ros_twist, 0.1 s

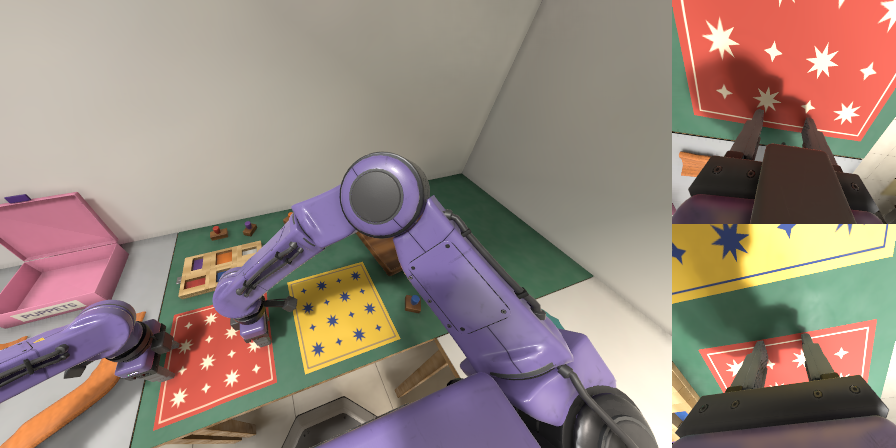R 381 86 13, 0 0 -100, -100 1 0, 49. L 383 307 13, 0 0 -100, -100 1 0, 56. Base. Camera 125 -26 618, 66 -22 -72, -32 -95 0

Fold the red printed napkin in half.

right_twist: {linear: {x: 0.000, y: 0.000, z: 0.000}, angular: {x: 0.02, y: -0.01, z: 0.00}}
right_gripper: {position: 0.045}
left_twist: {linear: {x: -0.005, y: 0.002, z: 0.000}, angular: {x: -0.01, y: -0.04, z: 0.00}}
left_gripper: {position: 0.046}
cmd_vel: {linear: {x: 0.000, y: 0.000}, angular: {z: 0.00}}
